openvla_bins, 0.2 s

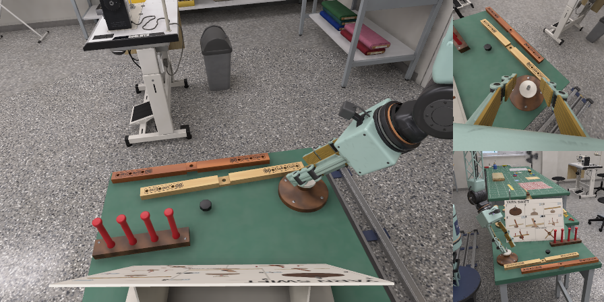R 194 41 719, -42 34 84, 64 -55 54, 70. Camera 623, -5 -73 -68

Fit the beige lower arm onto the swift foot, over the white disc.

106 118 126 127 114 115 70
